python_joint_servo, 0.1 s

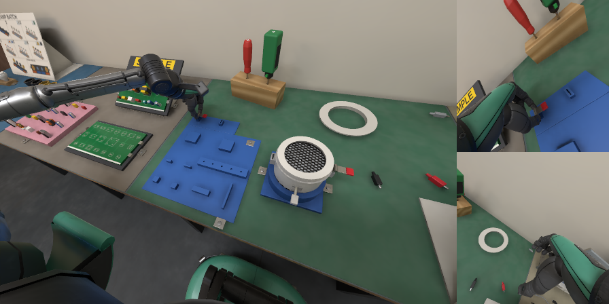R joints 133 65 -83 104 86 -90 38, 538 -276 1101, 0 0 -100, 100 0 0, 82, tips 15 -1 125, 21 95 126, 4 95 125, -12 95 122, -27 92 108. L joints 108 77 -102 114 57 -57 47, 556 331 813, 0 8 -100, -100 -1 0, 3, tips 15 -33 124, 16 -59 126, 7 -44 67, -10 -41 58, -21 -40 53. Torso joints 150. Base. Head 22 40. Camera 185 32 1179, 53 29 -80, 36 -93 -9
right.servo_j([2.323, 1.130, -1.451, 1.807, 1.508, -1.569, 0.671])
right.gripper.move(0.082)
right.move_thumb(0.015, -0.001, 0.125)
right.move_index(0.021, 0.095, 0.126)
right.move_middle(0.004, 0.095, 0.125)
right.move_ring(-0.012, 0.095, 0.122)
right.move_little(-0.027, 0.092, 0.108)
left.servo_j([1.892, 1.349, -1.784, 1.993, 0.999, -0.999, 0.822])
left.gripper.move(0.003)
left.move_thumb(0.015, -0.033, 0.124)
left.move_index(0.016, -0.059, 0.126)
left.move_middle(0.007, -0.044, 0.067)
left.move_ring(-0.010, -0.041, 0.058)
left.move_little(-0.021, -0.040, 0.053)
torso.move(0.150)
base.move(0.000, 0.000, 0.000)
head.move(0.386, 0.690)

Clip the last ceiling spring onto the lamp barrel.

right.move_middle(0.004, 0.095, 0.126)
right.move_little(-0.028, 0.096, 0.106)
left.servo_j([1.913, 1.357, -1.759, 2.000, 1.036, -1.031, 0.791])
left.gripper.move(0.000)
left.move_thumb(0.016, -0.043, 0.122)
left.move_index(0.017, -0.050, 0.123)
left.move_middle(0.006, -0.044, 0.066)
left.move_ring(-0.010, -0.041, 0.057)
left.move_little(-0.021, -0.040, 0.052)
